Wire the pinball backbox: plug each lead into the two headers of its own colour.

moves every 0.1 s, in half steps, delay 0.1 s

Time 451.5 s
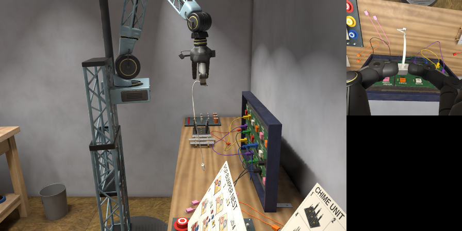C516 R531560571503600504503496600014t500478657i530622659m500516660r470622659e468419633

R489562485499500498500
R498570494499500492500
R502574499499500483500
R508576503500502478500
R514572507500502478500e531514465
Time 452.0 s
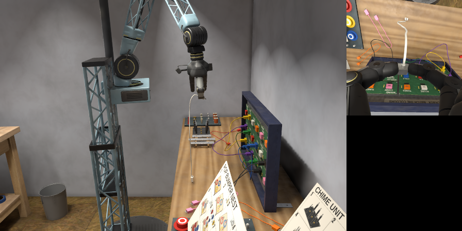C516 R530577568510599504502496600014t500478657i530622659m500516660r470622659e480423628

R517552510499500483500
R516530508498500490500
R514516507499500492500
R514516507500500494500e496502476
R512516508500500496500e490500467
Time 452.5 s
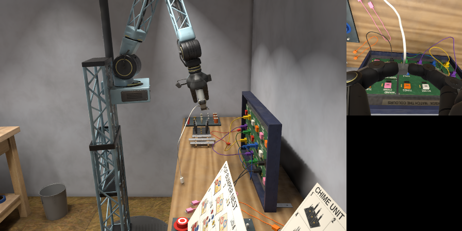C516 R534588570521598503503496600014t500478657i530622659m500516660r470622659e483425622

R513516505500500496500e488500462
R513516505500500494500e485500459
R513516505500500494500e482502453
R512516508502500495500e482502453
R512516508502500495500e483504451
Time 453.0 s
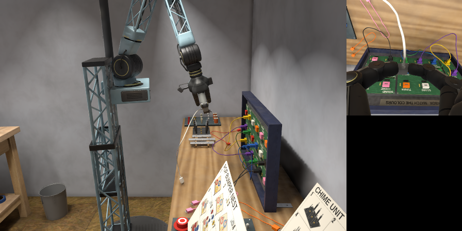C516 R537592571525597502503497600014t500478657i530622659m500516660r470622659e480425612

R514518507500500496500e483506451
R516516506500500494500e483506449
R516516506500500494500e485508448
R516516506500500494500e484510446
R516518508502500495500e483514444
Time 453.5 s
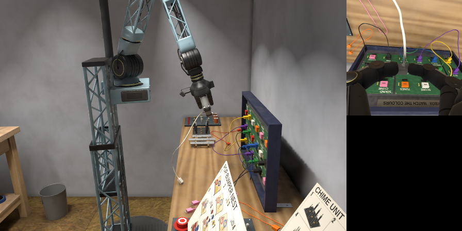C516 R540596573529596502503497600014t500478657i530622659m500516660r470622659e477427599

R516518508502500495500e485516443
R516516506500500494500e484516442
R516518506500500494500e484518442
R516518506500500494500e483522440
R520524507501500493500
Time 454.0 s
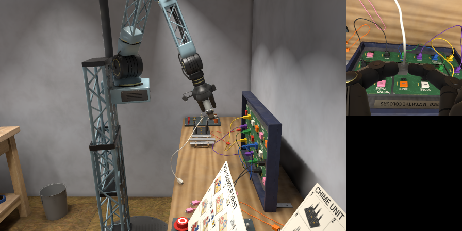C516 R545601575533594502503497600014t500478657i530622659m500516660r470622659e474432586

R524528505501500491500
R527534502500500489500
R526534500500500489500e480558400
R528536499502500488500e486562406
R529544488501498487500e486574400
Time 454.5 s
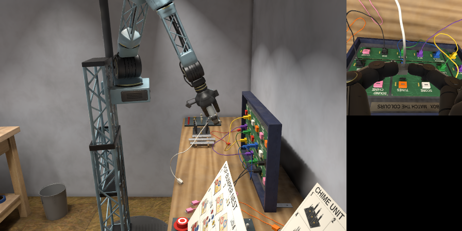C516 R551609575540592502503497600014t500478657i530622659m500516660r470622659e471444563

R530552474499500483500e483588392
R532560463499500483500e490594400
R538570451e516586426
R542580441500500496500e542578450
R543584436e555572466
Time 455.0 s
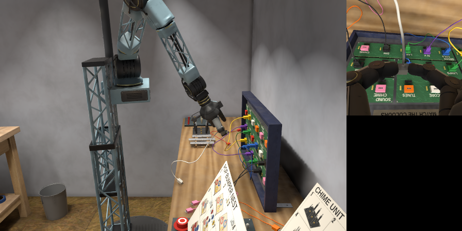C516 R560624567550587502502496600014t500478657i530622659m500516660r470622659e473465543

R543580436e550570470
R547570446
R550556459
R555536477
R557522487
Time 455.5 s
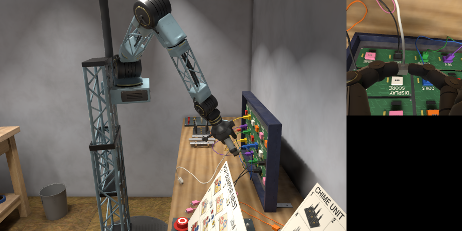C516 R571641553550586503502496600014t500478657i530622659m500516660r470622659e485480538

R556512494
R546508496
R525504498
R509502501
hold
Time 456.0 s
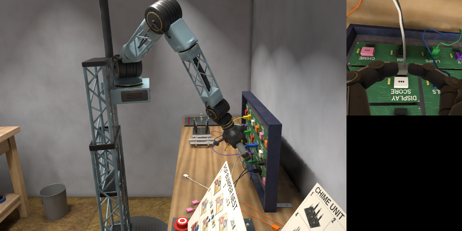C516 R582644552550587502502496600014t500478657i530622659m500516660r470622659e492483540

hold
hold
R504502500
R506502500
R506502500
hold
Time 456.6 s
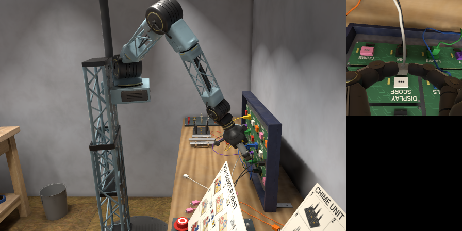C516 R583644552550587502502496600014t500478657i530622659m500516660r470622659e493483540

hold
hold
R507494501499502498500
R516488502498502496500
R520488500
R520490500498500496500
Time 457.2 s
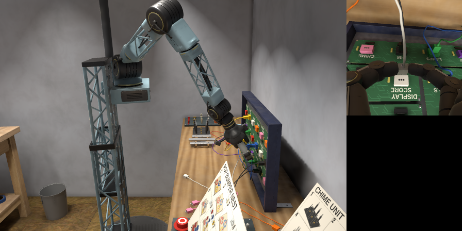C516 R585643552551586501503497600014t500478657i530622659m500516660r470622659e494483541

R517494499
R515498500
R514500498
R511500500
R511500500
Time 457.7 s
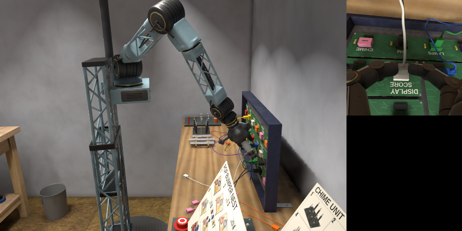C516 R589642552553585501503497600014t500478657i530622659m500516660r470622659e495483542

R511500500
R511502500
R511502500
hold
hold
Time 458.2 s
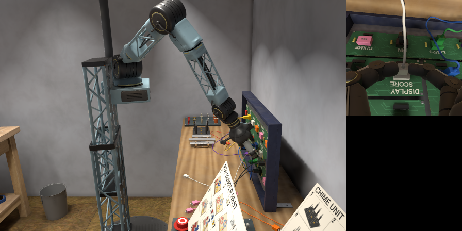C516 R590642551553585501503497600014t500478657i530622659m500516660r470622659e496483542

hold
Rt500508497i500499501m500487494
Rt500517491i500494505m500474484r500494505
Rt500524486i500492506m500465474r500492506
Ri500492506
R507500501i500492506r500492506
Ri500492505r500492505
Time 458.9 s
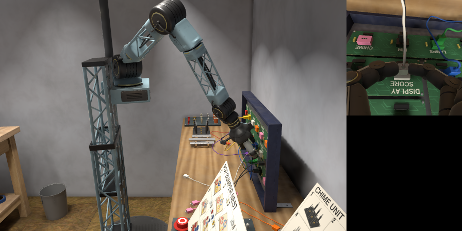C516 R590642551553585501503497600013t500479657i530613666m500516659r470616664e496483542

Ri500508494r500507495
Ri500515488r500516486
Rr500517485
Ri500508493r500510490
Rr500500499
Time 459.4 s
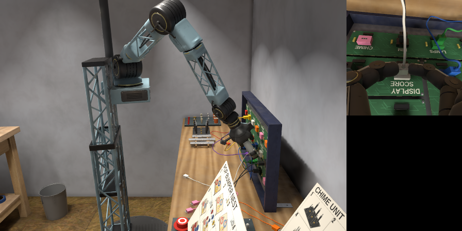C516 R591642551553585501503497600013t500479657i530625657m500516659r470630651e496483542

Rr500497503
hold
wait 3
R510502502
R513502501
R516502502
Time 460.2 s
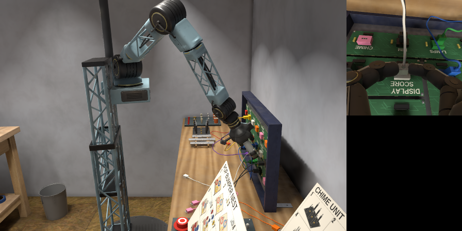C516 R591642551553585501503497600013t500479657i530626656m500516659r470625656e497483542

R518502501
R520502502
R520504500
R518502501
R522502500500500500500
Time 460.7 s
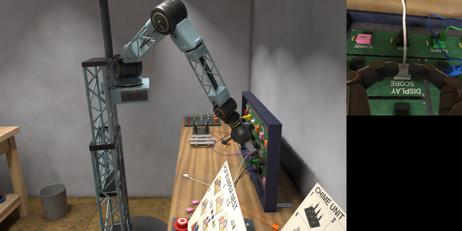C516 R592642551553585501503497600013t500479657i530626656m500516659r470625656e498484543

hold
hold
hold
R511500500t500512494m500480489r500501499
R502500499500500500500t500500501m500499500r500501500
R500500500t500499500
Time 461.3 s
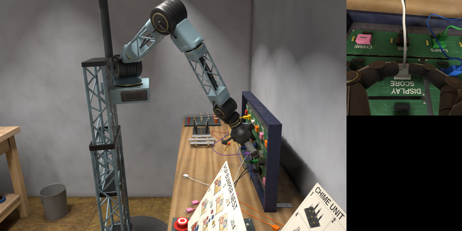C516 R592642551553585501504497600013t500479657i530626656m500516659r470625657e497484543

R500500500m500500501
R496498502t500499499m500500499e495498498
R490494502t500499499e487494495
R471486504t500496499m500504499
R454476504501500502500t500493500i500499501m500509499r500500501
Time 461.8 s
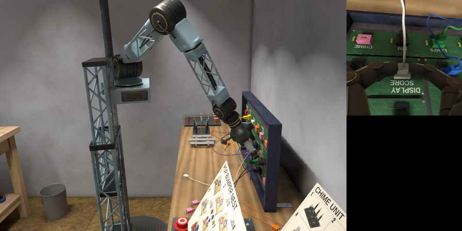C516 R590641551553585501504497600018t500476657i530626656m500518660r470626656e495482542

R440462512500500511500m500508500
R435452521500500522500t500498501m500505501r500499501
R434442534501498528500m500501501
R436436540501500528500
R434430545501500528500
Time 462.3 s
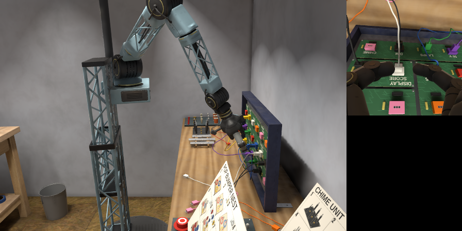C516 R575630556541591502503497600031t500471658i530625657m500526660r470624658e495461559

R432426550502500530500t500501500
R437430557502502532500e516414641
R451440564502508532500e514434626
R463452572502512530500e515452609
R476464582504518529500e518466594
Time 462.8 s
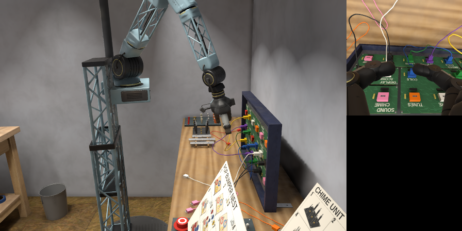C516 R559614570519598503507496600030t500472658i530625657m500525660r470623658e498442589

R486472591503522527500e521476587
R491476602503524518500e515478587
R492474610502526510500r500502498e502474588
R492474616502528504500
R492474616501528502500
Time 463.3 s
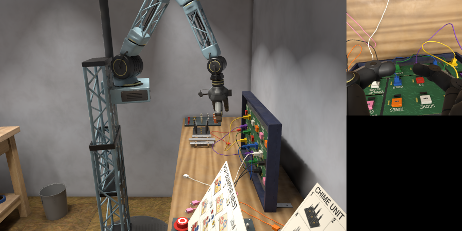C516 R556607595505600503528496596029t500472658i530625657m500525660r470623658e499435611

R492474616502528499500
R493476612502528499500
R498484607503528501500
R503492605501526502500
R509508605501526502500
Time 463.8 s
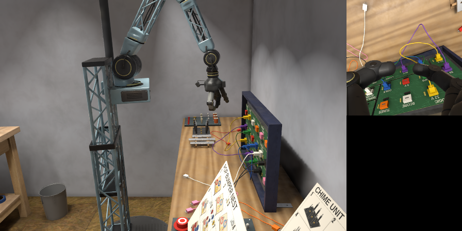C516 R554601623506600502551495586029t500472658i530625657m500525660r470623659e496430631

R516520604502526499500
R519528596501524497500
R519528587497522493500e523518571
R520526578494520492500e518518575
R518526575492518490500e514520579
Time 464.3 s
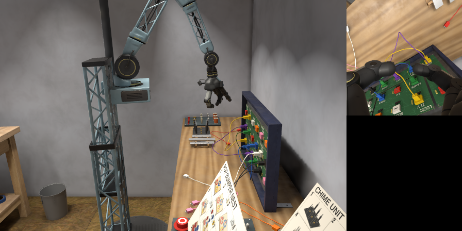C516 R558606648509600499568495573029t500472658i530625657m500525660r470623659e502434650

R517524571492518490500e510522585
R515524572492518490500e505524589
R517524571492518492500e503526594
R518526573492518492500e500532598
R518526575492518492500e496534599
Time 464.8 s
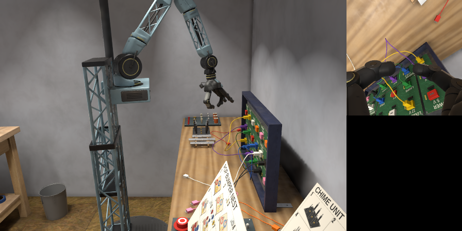C516 R563613666514598491579494561029t500472658i530625657m500525660r470623659e503441672

R521532580490520491500e496544604
R526542587488522492500e499556611
R531560583487518490500e505574620
R537576571485510491500
R539588557485504491500e516602610
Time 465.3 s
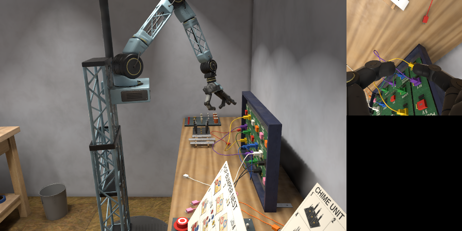C516 R569624686519596479588494547029t500472658i530625657m500525660r470623659e505457700

R544594547485502491500
R542596543488500492500
R541596541488498492500
R540598539488498492500
R539602536
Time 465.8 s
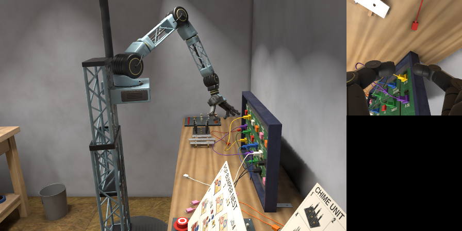C516 R580647698524591467588494547029t500472658i530625657m500525660r470623659e508485722

R534606529
R529608516
R521602509
R514588503
R509564501
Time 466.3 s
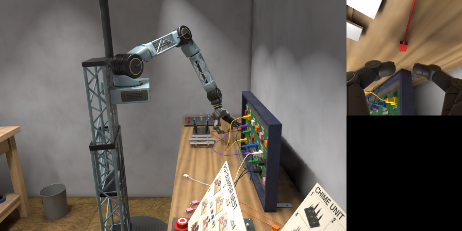C516 R587673704525590464588494547029t500472658i530625657m500525660r470623659e515511729

R504538498
R502516499
hold
hold
hold
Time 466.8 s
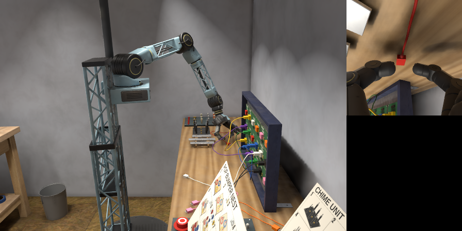C516 R588680704525590465588493547029t500472658i530625657m500525660r470623659e516516729

R501508493500502500500
R503516488
R506522482501504502500
R506524482503504501500
R504524483
R502522490
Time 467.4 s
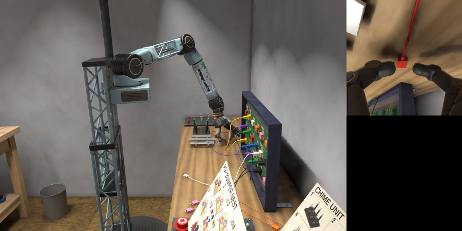C516 R589685701524591465589494545029t500472658i530625657m500525660r470623659e519520727

R502516495
R502512495
R501506497
hold
hold
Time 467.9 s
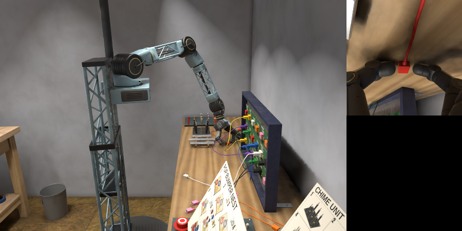C516 R589688700524591465589494545029t500473658i530625657m500525660r470623659e520522727

Rt500503500m500496500r500502498
Rt500505500m500495500
Rm500495500
Rt500504500m500495500
Rm500495500
Rt500503500m500495500
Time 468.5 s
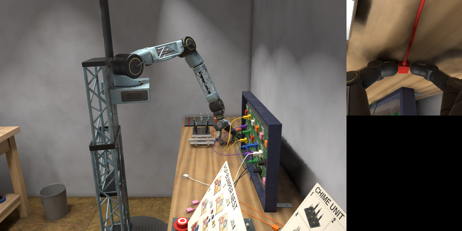C516 R589688700524591465589493545019t500477658i530625657m500519660r470622660e520522727

Rt500499500m500499500
Rt500500499i500497503m500497498r500501499
Rt500501498i500493506m500496497r500497503
Rt500503498i500493506m500494497r500494505
Ri500492506m500495498r500493506
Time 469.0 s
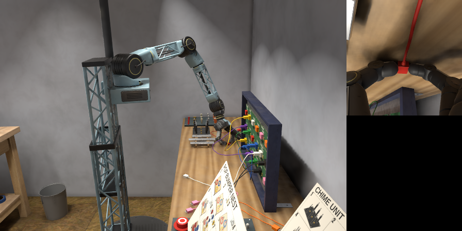C516 R589688700524591465589493545016t500477657i530621660m500517659r470619662e520522727

Rt500503499i500492506m500496499r500493505
Ri500492506
Ri500492506r500497502
hold
R499500498t500506498i500492506m500491496r500504497
R499498498t500509496m500486493
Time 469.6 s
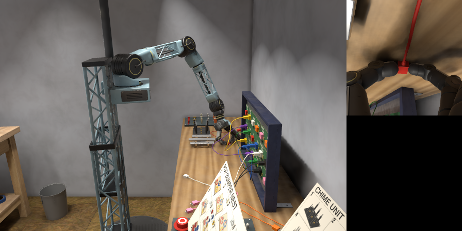C516 R589688700525591466589492545016t500478657i530617663m500517660r470607671e519522728

R499488498t500510496i500492506m500485492r500503498
R500476500t500510495i500492505m500484492r500502499
R504460505i500492505r500501499
R511442511t500510495i500492505
R517426519i500492505
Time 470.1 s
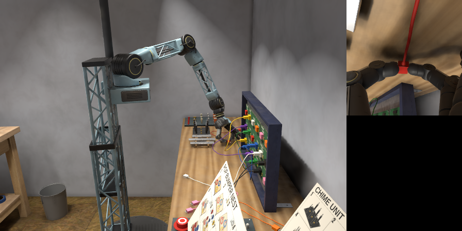C516 R590682701524591466589493545014t500479657i530607670m500516660r470608670e519515727

R519418525i500492504r500496502
R519414525
R517410521i500497501r500495503
R513406516i500496502r500495503
R510404513e485424476
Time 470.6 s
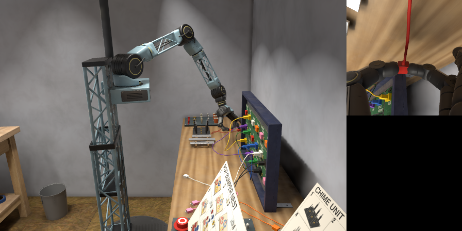C516 R594660706524591466589493545014t500479657i530598675m500516660r470604673e516497723

R507402510e483424475
R508402508e480426474
R508402508e478430473
R508402510
R507402510
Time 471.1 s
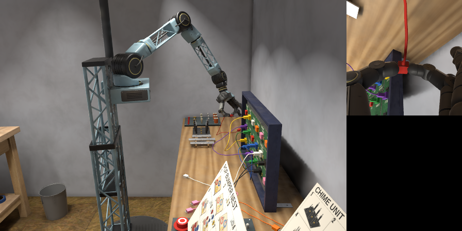C516 R596635709524591466589493545014t500479657i530595677m500516660r470601674e510478716

R507402510
R507406510
R508414508
R505432507
R504458505
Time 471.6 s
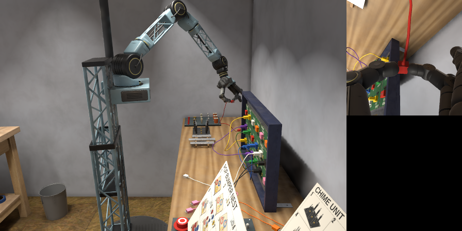C516 R597611712524591466589493545014t500479657i530595677m500516660r470600674e504464709

R503480503
R503494501
hold
hold
hold
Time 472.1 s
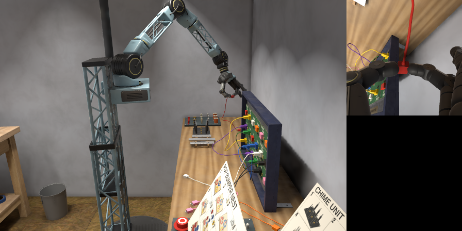C516 R598607712524591465589493545014t500479657i530595677m500516660r470600674e503463708

hold
hold
hold
Ri500510495r500506496
Rr500510494
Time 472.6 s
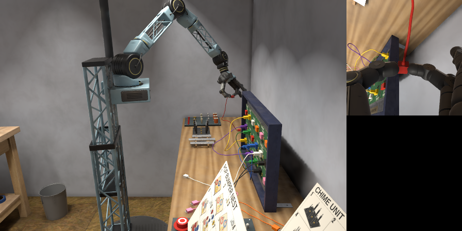C516 R598607712524591465589493545014t500479657i530595676m500516660r470601674e503463708

Ri500510495r500510494
Ri500510494r500510494
Ri500510494r500509493
Ri500509494
Ri500509493r500506495
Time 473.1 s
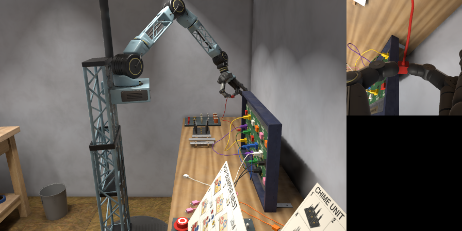C516 R598607712524591465589493545014t500479657i530612667m500516660r470615665e503463708

Ri500507495r500509493
hold
hold
R501496497503498501500
R503488497503496503500
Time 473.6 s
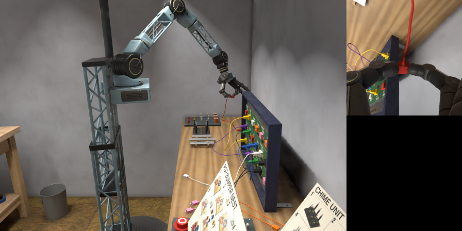C516 R598607712524591465589493545014t500479657i530620661m500516660r470624658e503463708

R506474493506494504500
R508462492509488505500
R511450489511484506500
R513442484515482509500
R513438486516480513500
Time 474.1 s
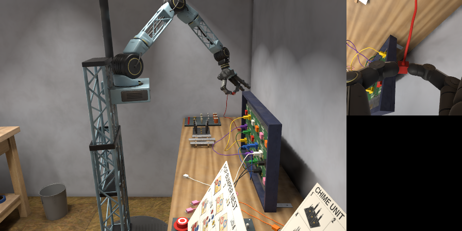C516 R599599711523594474585494553014t500479657i530620661m500516660r470624657e505454695

R513438486519480514500
R513438486520480516500
R515438485520480517500
R515438485517480515500
R513438484514482513500
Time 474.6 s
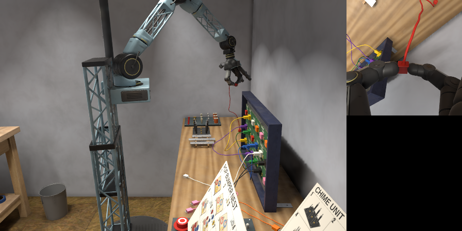C516 R602583707515599492575494566014t500479657i530620661m500516660r470624657e508445673

R508438484512480512500
R501442478509480511500
R484448463506480508500
R463454448502482506500
R443458431502482504500
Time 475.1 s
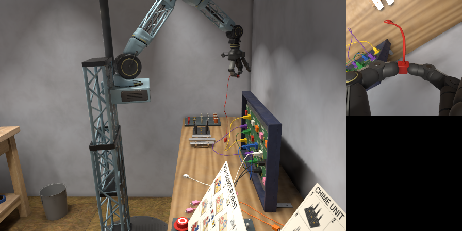C516 R601568701507600501562495578014t500479657i530620661m500516660r470624657e504438660

R429462424501482502500
R424464417501480502500
R421466416499480503500
R421464416499482503500
R421466416499482503500
